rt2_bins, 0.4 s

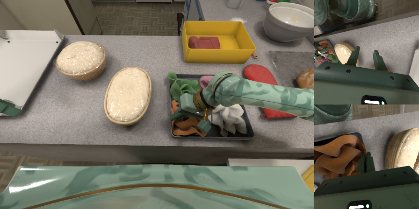R 322 -63 48, -1 55 -84, -3 83 55, 3. L 276 372 203, 1 -35 -94, 47 83 -30, 40. Base. Head 0 60. Camera 118 0 499, 50 0 -87, 0 -100 0

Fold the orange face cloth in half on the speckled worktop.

0 129 124 138 128 127 132 255 128 128 128 128 128 128 163 128 128 128 128 128
